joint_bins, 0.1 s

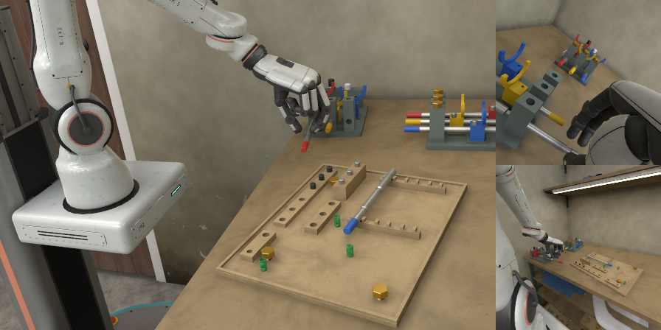R joints -46 -3 134 -71 34 85, 460 301 68, 9 4 -100, 99 7 9, 20, tips 21 46 176, 34 87 178, 9 87 178, -14 57 93, -30 56 84. Torso joints 429. Base. Camera 798 -847 541, -36 83 -42, 93 34 -13

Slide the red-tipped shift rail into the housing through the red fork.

134 122 132 134 124 121 37 128 128 128 128 128 128 128 129 128 128 128 128 128 128 128 128 128 128 128
